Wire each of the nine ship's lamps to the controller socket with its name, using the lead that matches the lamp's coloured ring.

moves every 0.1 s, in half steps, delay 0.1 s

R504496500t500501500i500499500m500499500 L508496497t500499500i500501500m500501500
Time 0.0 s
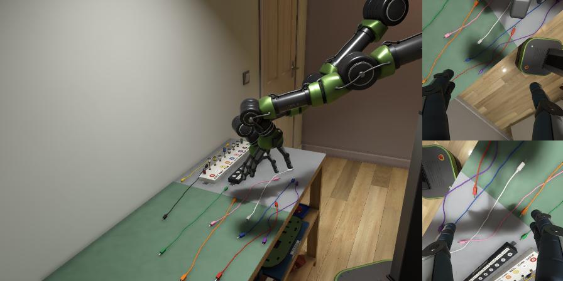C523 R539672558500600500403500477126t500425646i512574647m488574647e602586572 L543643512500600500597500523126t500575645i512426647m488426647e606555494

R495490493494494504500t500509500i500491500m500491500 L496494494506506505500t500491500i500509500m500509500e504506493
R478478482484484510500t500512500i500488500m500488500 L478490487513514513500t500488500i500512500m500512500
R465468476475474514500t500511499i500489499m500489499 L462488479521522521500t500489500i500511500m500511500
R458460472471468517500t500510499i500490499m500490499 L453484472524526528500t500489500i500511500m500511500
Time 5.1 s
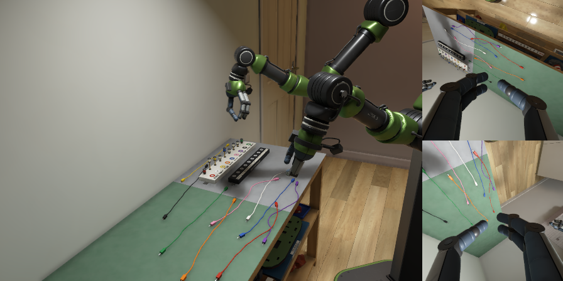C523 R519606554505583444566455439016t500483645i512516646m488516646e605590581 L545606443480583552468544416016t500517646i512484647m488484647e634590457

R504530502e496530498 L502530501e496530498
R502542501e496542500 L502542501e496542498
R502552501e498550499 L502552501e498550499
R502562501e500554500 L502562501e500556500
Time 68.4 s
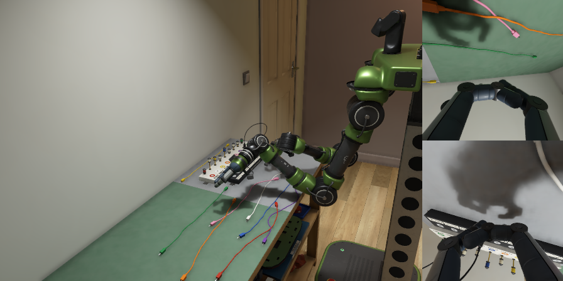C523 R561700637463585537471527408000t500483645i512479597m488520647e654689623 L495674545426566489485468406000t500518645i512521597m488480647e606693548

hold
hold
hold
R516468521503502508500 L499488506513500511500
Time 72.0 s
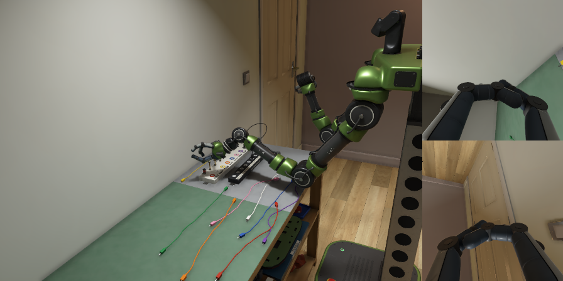C523 R631640755484554583401490487000t500483645i512479597m488520647e655681673 L467665605402498482496599510000t500518645i512521597m488480647e590681569

L484522541547480495500
L484530537547480495500
R502498496 L486536533547480495500
L487538531546478494500
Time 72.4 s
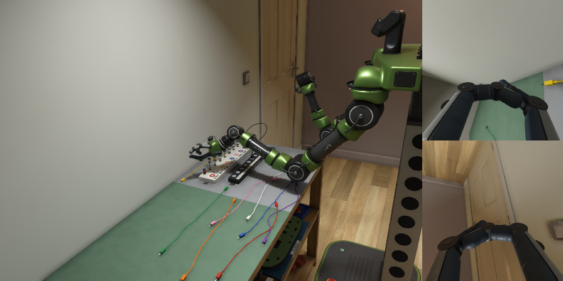C523 R631640755484553583401491487000t500483645i512479597m488520647e655681673 L463671612405508470495592539000t500518645i512521597m488480647e586676574

L487538530545478491500
L487538530546478489500
L486536529546478489500
L487536527544478488500
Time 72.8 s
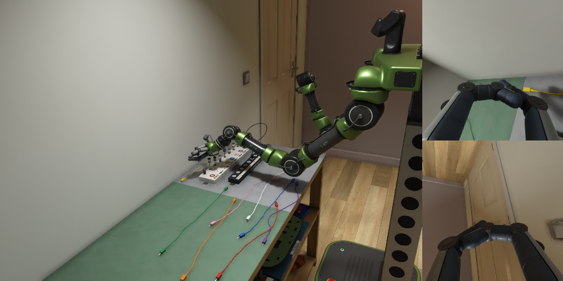C523 R631640755484554583401491487000t500483645i512479597m488520647e655681673 L461677616409520463494581558000t500518645i512521597m488480647e582671578

L487534525544476488500
L488532519544476488500
L489530513543476486500
L491528504543476486500
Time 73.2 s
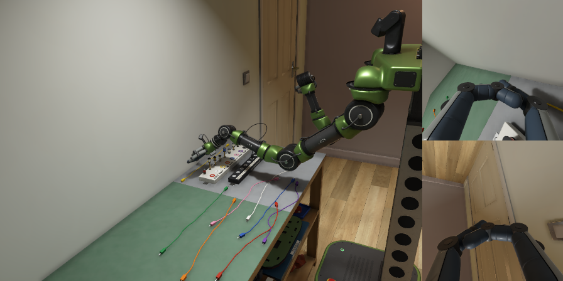C523 R631640755484554583401491487000t500483645i512479597m488520647e655681673 L459683620418538457489563577000t500518645i512521597m488480647e577666581

L491526500541476485500
L493522496541474485500
L494520495542474483500
L494516495542474483500
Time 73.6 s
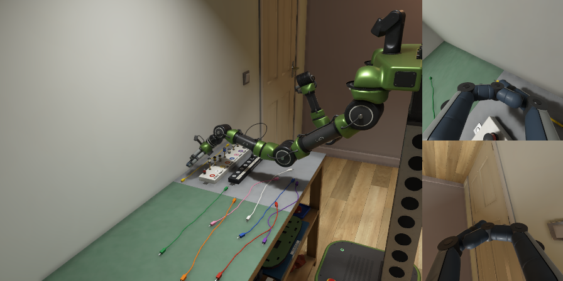C523 R631640755484553583401491487000t500483645i512479597m488520647e655681673 L458688620427553456483547586000t500518645i512521597m488480647e573661581

L494514495540474482500
L495514493539474479500
L496510496537474480500
L498508495527482487500
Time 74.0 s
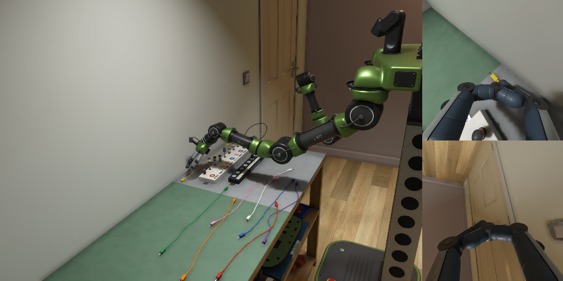C523 R631640755484553583401491487000t500483645i512479597m488520647e655681673 L457691619440570460473530592000t500518645i512521597m488480647e569657580

hold
hold
hold
hold
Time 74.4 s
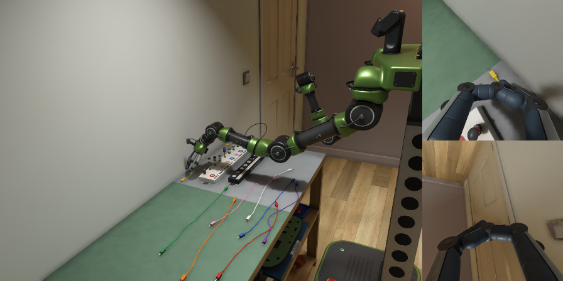C523 R631640755484553583401491487000t500483645i512479597m488520647e655681673 L457691619444574462470525592000t500518645i512521597m488480647e568656580

hold
hold
R500498496 L502498496
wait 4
L480512486
L462526477500502500500
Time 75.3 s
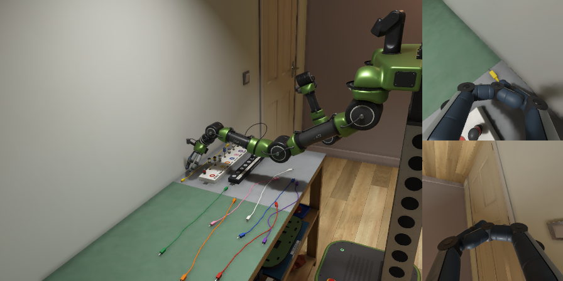C523 R631640755484553583401491487000t500483645i512479597m488520647e655681673 L456692619444574462470525592000t500518645i512521597m488480647e567655580

L454544470
R501498498 L462552474
L476550481502504501500
L488540487
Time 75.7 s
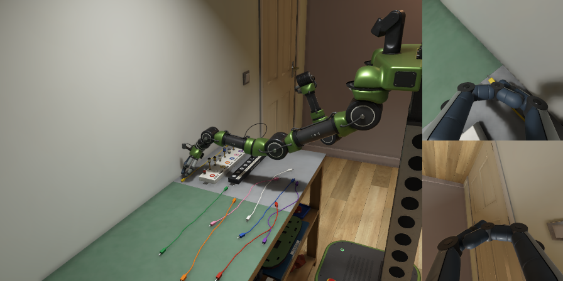C523 R631640755484553583401491487000t500483645i512479597m488520647e655681673 L450699615444574463471525592000t500518645i512521597m488480647e562649578

L496528494
L500520496500502500500
L504512497
hold
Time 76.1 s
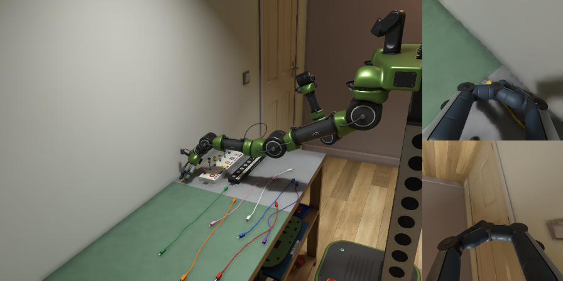C523 R631640755484553583401491487000t500483645i512479597m488520647e655681673 L448703615443574464473524593000t500517645i512521597m488480647e562648578

Lt500502502
L504508496
Lt500504503
Lt500505503
Lt500507502
Lt500502500m500515496
Lt500484495m500517494
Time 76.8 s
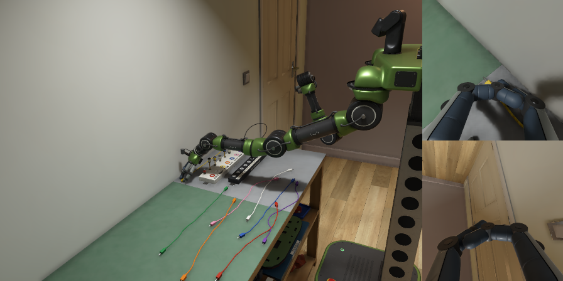C523 R632640755484553583401490487000t500483645i512479597m488520647e655681673 L448703615442574464473524593000t500516646i512521597m488481647e562648578

Lt500480494m500517494
Lm500516493
Lm500517492
Lm500518491
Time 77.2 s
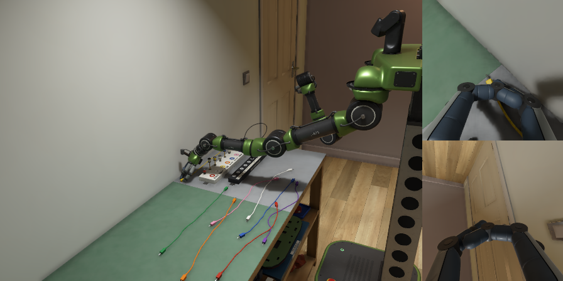C523 R631640755484554583401491487000t500483645i512479597m488520647e655681673 L448703615443574464473524593000t500509645i512521597m488489644e561648578

hold
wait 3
L505494494
L507482495
L508464493
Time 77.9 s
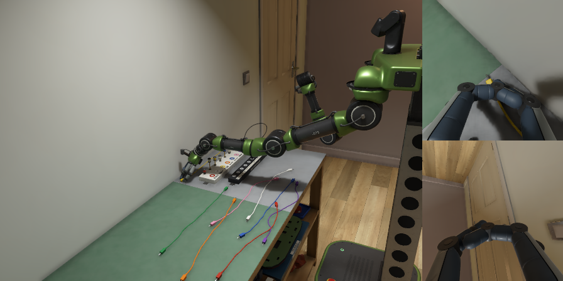C523 R631640755484554583401491487000t500483645i512479597m488520647e655681673 L448703614443574464473524593000t500509645i512521597m488489644e562649578

L507450495
L506458496
L505474498
hold
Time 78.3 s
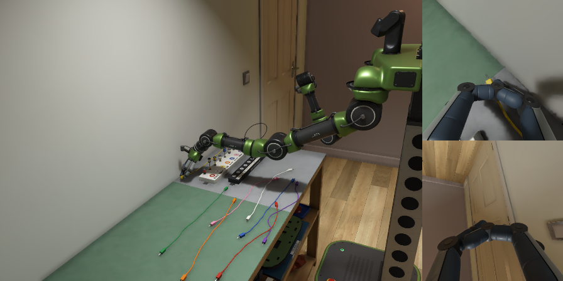C523 R631640755484553583401491487000t500483645i512479597m488520647e655681673 L449697614443574464473524593000t500509645i512521597m488489644e563651577

hold
hold
hold
L502476496
L502454496496504503500
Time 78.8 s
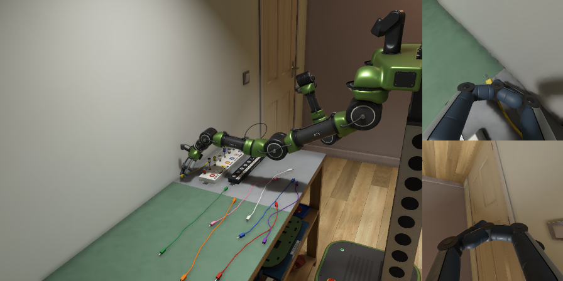C523 R631640755484553583401491487000t500483645i512479597m488520647e655681673 L449696614443574464473524593000t500509645i512521597m488489644e563651577

L499426488488512505500
L497410479479520510500
L495400466471526513500
L495398457467530517500
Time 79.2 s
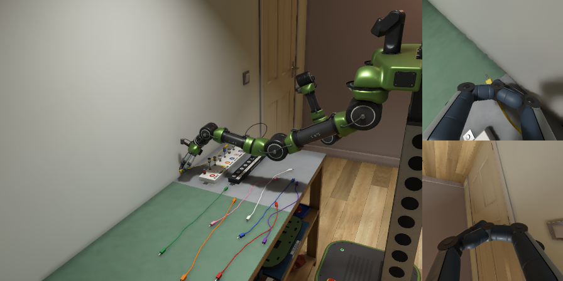C523 R631640755484554583401491487000t500483645i512479597m488520647e655681673 L449685612438569463479530593000t500509645i512521597m488489644e564653576

L492400453464532518500
L491402451464532518500
L489402450464532518500
L489402450465532516500
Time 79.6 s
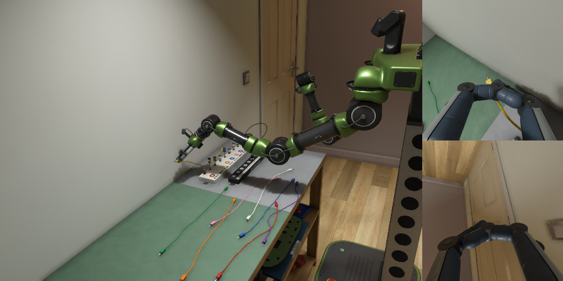C523 R631640755484553583401491487000t500483645i512479597m488520647e655681673 L446666604423553464493549587000t500509645i512521597m488489644e564656573

L491402451463532515500
L491400451463530515500
L489400450462530517500
L489400450462532517500
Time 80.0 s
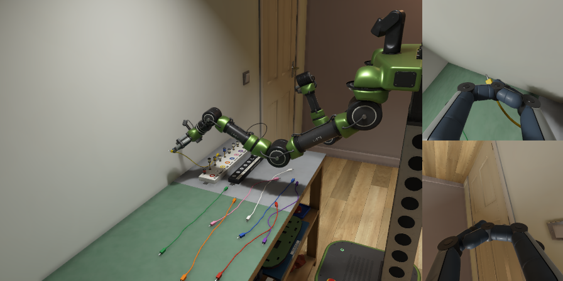C523 R631640755484553583401491487000t500483645i512479597m488520647e655681673 L445652597414541468502564577000t500509645i512521597m488489644e563656570

L489400450462532517500
L490400448463532515500
L494402445463530515500
L501406440463530515500
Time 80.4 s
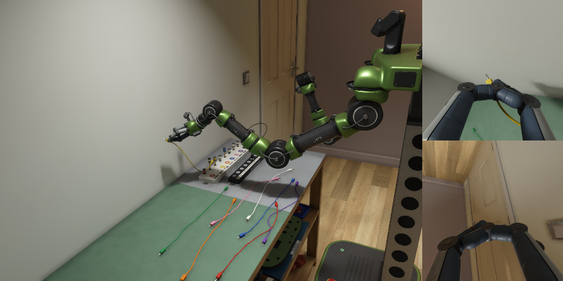C523 R631640755484553583401491487000t500483645i512479597m488520647e655681673 L442635589406527478508579561000t500509645i512521597m488489644e560655566

L521420430461530516500
L540434419461530516500
L555448413461530516500
L563452411462530514500
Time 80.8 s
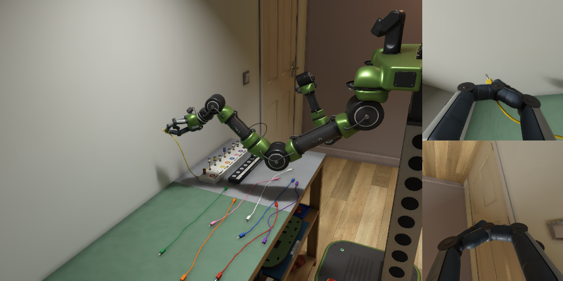C523 R631640755484553583401491487000t500483645i512479597m488520647e655681673 L446622578402514490509591541000t500509645i512521597m488489644e560658558

L563456411462530514500
L563456409462528514500
L563456409462528514500
L565454410460528513500
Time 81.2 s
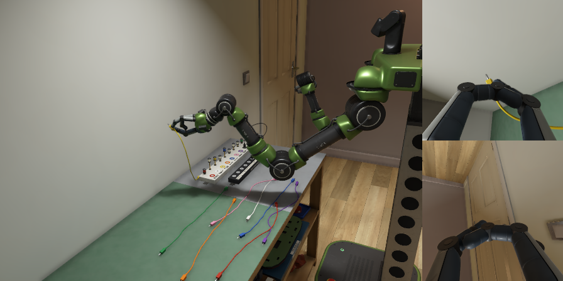C523 R631640755484553583401491487000t500483645i512479597m488520647e655681673 L456615563400506505507598519000t500509645i512521597m488489644e563663548

L565454410460528513500
L570458414459528515500
L582472438459528515500
L596490465459528515500
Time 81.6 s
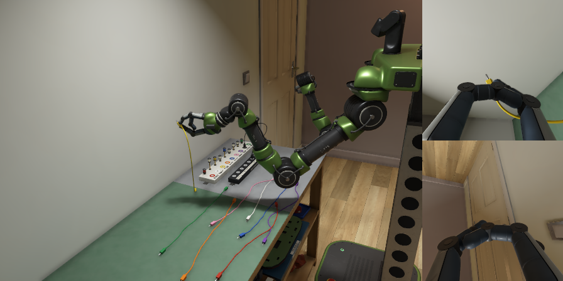C523 R631640754484553583401491487000t500483645i512479597m488520647e655681673 L466608549402501520500600495000t500509645i512521597m488489644e564665538

L606508493459526515500
L611518511460526518500
L612526522460524518500
L608530529458524517500
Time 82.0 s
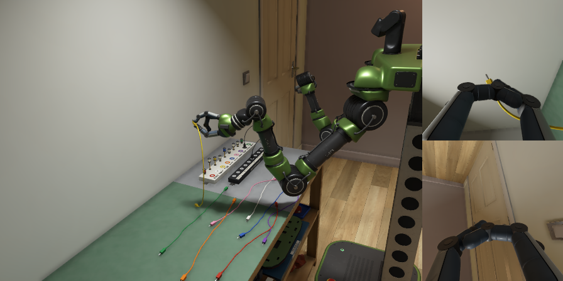C523 R631640754484553583401491487000t500483645i512479597m488520647e655681673 L483609548406498535488596473000t500509645i512521597m488489644e572674535

L602536542457524514500
L591542555456524512500
L583550566456524507500
L573558572455524504500
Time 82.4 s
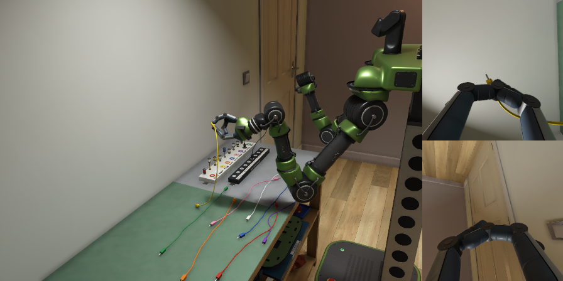C523 R631640754484553583401491487000t500483645i512479597m488520647e655681673 L500616555412501547476585453000t500509645i512521597m488489644e583682539

L560572577455524500500
L547584580455524496500
L538588586455524496500
L537584592455524500500
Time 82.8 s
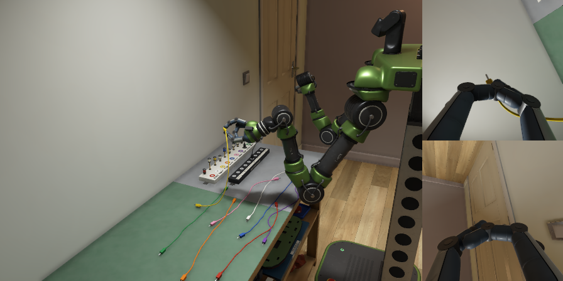C523 R631640755484553583401491487000t500483645i512479597m488520647e655681673 L509628568419515557469571437000t500509645i512521597m488489644e593688545

L538576597455524504500
L545568598455524509500
L549558598456524512500
L553550596457524514500
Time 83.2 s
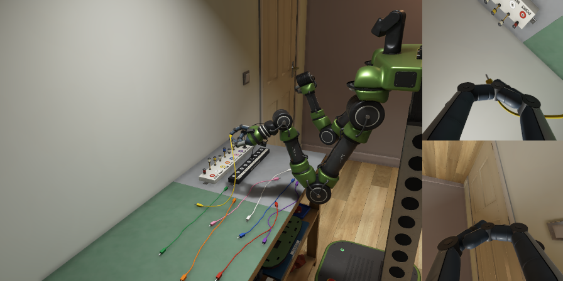C523 R631640755484554583401491487000t500483645i512479597m488520647e655681673 L515641585427528562458552426000t500508645i512521597m488489644e604692551

L558540594458522517500
L559534592457520519500
L557534596456520521500
L552538597457520519500
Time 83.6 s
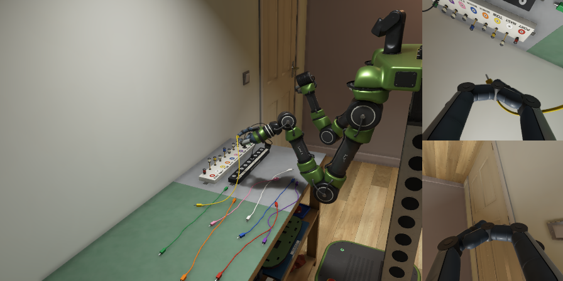C523 R631640755484553583401491487000t500483645i512479597m488520647e655681673 L525648600431537562445529422000t500508645i512521597m488489644e614694554

L544550600456518516500
L538560604453518513500
L536566607453516510500
L536568607453516510500
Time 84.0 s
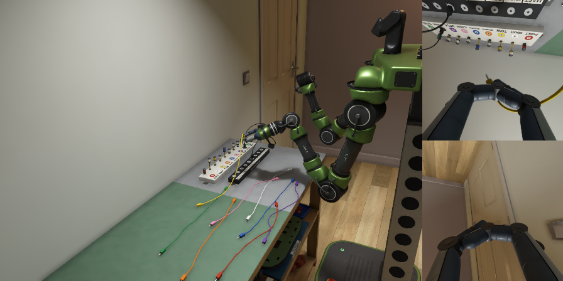C523 R631640755484554583401491487000t500483645i512479597m488520647e655681673 L532657617434547558435503424000t500508645i512521597m488489644e619695558

L536568607453514510500
L533572604451514509500
L527586585452512507500
L521600562452512507500
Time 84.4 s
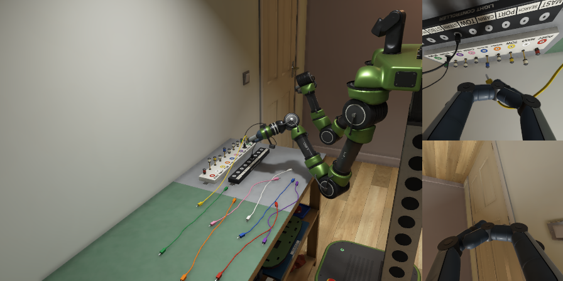C523 R631640755484554583401491487000t500483645i512479597m488520647e655681673 L537669635435559549430479432000t500508645i512521597m488489644e621694563

L513604533453510508500
L506594514456510507500
L503564504469506504500
hold
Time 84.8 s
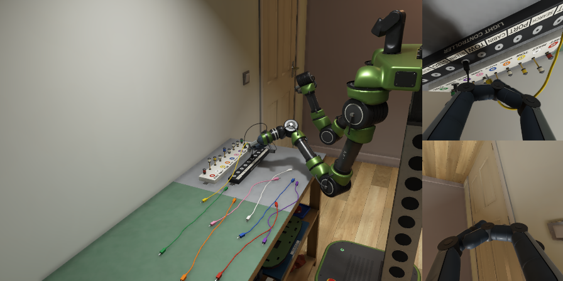C523 R631640755484554583401491487000t500483645i512479597m488520647e655681673 L539685641435567535428460444000t500508645i512521597m488489644e624694563

hold
hold
hold
L502514496498500499500
